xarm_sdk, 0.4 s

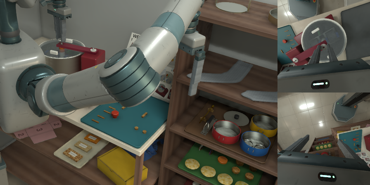R 400 -450 496, 0 0 -100, 0 100 0, 128. L 427 426 297, 0 0 -100, -26 97 0, 28. Base. Camera -260 -1080 1012, 54 66 -53, 80 -60 7
right.set_servo_cartesian([399.9, -449.6, 496.3, 180.0, -0.1, 180.0])
right.set_gripper_position(850)
left.set_servo_cartesian([426.6, 426.1, 297.0, -179.8, 0.0, -165.2])
left.set_gripper_position(189)
base.move(0.0, 0.0, 0.0)

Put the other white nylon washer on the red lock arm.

right.set_servo_cartesian([400.6, -450.1, 495.9, 179.9, -0.1, 180.0])
left.set_servo_cartesian([427.3, 425.3, 276.7, -179.8, 0.0, -165.3])
left.set_gripper_position(91)
